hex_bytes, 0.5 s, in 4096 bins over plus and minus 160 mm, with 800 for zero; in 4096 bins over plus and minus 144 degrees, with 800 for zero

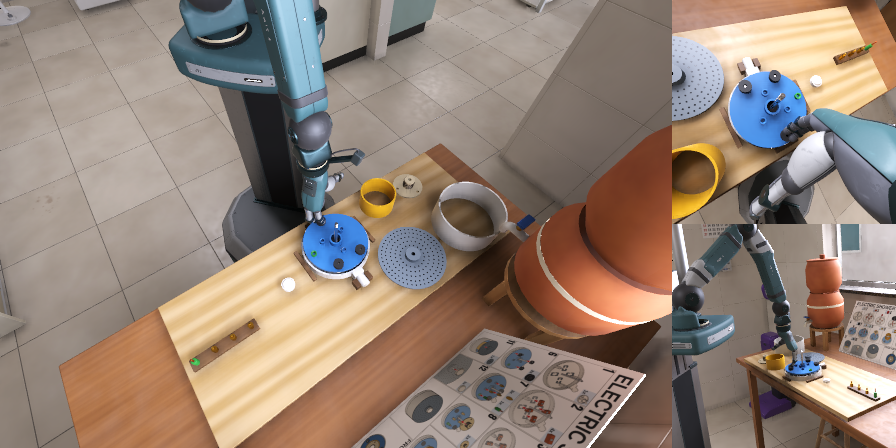R -5 632 454, 33 80 49, -41 59 -69, 96, tips 15 -12 123, 22 105 124, 5 103 126. Base. Camera 748, 1 86 52, 100 -2 0

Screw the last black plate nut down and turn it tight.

9DA8D976C7FB9FCAA800080080080080D7A482380F82B7F1800800800
